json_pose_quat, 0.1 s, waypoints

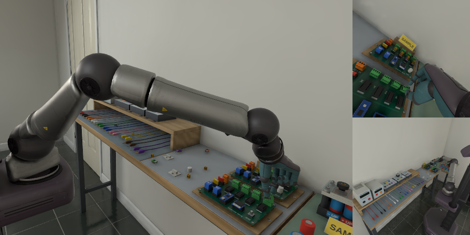R 518 -514 56, 5 -2 -100, 100 -8 5, 6, tips 15 31 124, 15 61 126, 7 44 74, -10 40 65, -22 39 59. Base. Camera -24 -720 375, 65 72 -24, 75 -66 6
{"arm": {"position": [0.518, -0.514, 0.056], "rotation": [0.024, 0.734, 0.679, 0.008], "gripper": 0.006, "thumb": [0.015, 0.031, 0.124], "index": [0.015, 0.061, 0.126], "middle": [0.007, 0.044, 0.074], "ring": [-0.010, 0.040, 0.065], "little": [-0.022, 0.039, 0.059]}, "base": [0.000, 0.000, 0.000]}

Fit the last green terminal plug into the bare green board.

{"arm": {"position": [0.518, -0.513, 0.060], "rotation": [0.013, 0.709, 0.705, 0.008], "gripper": 0.000, "thumb": [0.015, 0.039, 0.125], "index": [0.017, 0.051, 0.126], "ring": [-0.010, 0.040, 0.066], "little": [-0.021, 0.039, 0.059]}}
